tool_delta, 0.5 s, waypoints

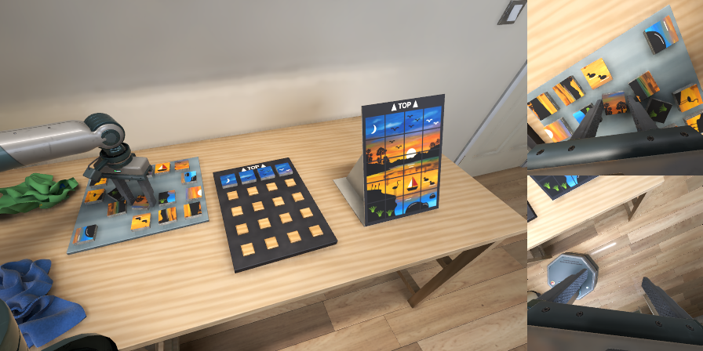R 539 338 101, 0 100 0, 96 0 -29, 128. L -380 586 490, 0 100 0, -100 0 9, 58. Base. Head 17 44. Camera 612, 0 70 72, 100 0 0

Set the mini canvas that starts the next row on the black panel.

R500500500500500500500 L500500494500500500485 B500500500
